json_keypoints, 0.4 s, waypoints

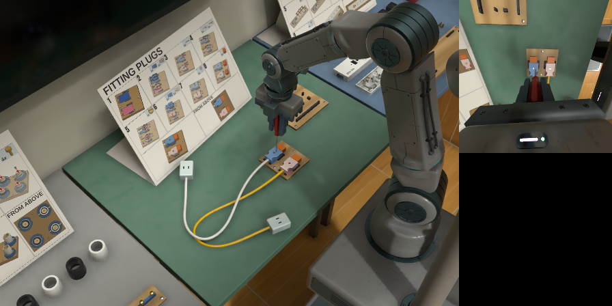R 443 -14 887, -1 0 -100, -100 -6 1, 20. Base. Camera -127 784 1932, 44 -48 -76, -75 -66 -2
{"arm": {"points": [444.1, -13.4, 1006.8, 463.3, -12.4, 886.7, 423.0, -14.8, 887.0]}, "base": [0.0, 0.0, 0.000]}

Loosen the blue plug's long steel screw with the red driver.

{"arm": {"points": [450.8, -13.3, 1001.4, 467.0, -11.1, 881.2, 432.6, -16.2, 881.5]}}
